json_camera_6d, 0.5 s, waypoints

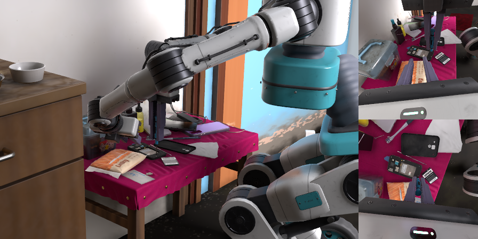R -68 49 1811, -2 95 32, 81 21 -55, 13. L -141 58 1763, 24 29 93, 95 12 -28, 30. Base. Camera 706, 2 -95 -32
{"right": {"position": [-0.068, 0.049, 1.811], "rotation": [0.589, -0.248, 0.769, 0.808, 0.209, -0.551], "gripper": 0.013}, "left": {"position": [-0.141, 0.058, 1.763], "rotation": [0.194, -0.949, 0.249, 0.952, 0.121, -0.280], "gripper": 0.030}, "base": [0.000, 0.000, 0.000]}

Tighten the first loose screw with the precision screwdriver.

{"right": {"position": [-0.067, 0.054, 1.810], "rotation": [0.969, 0.103, -0.226, -0.247, 0.305, -0.920], "gripper": 0.000}, "left": {"position": [-0.141, 0.058, 1.763], "rotation": [0.194, -0.949, 0.249, 0.952, 0.121, -0.281], "gripper": 0.030}, "base": [0.000, 0.000, 0.000]}
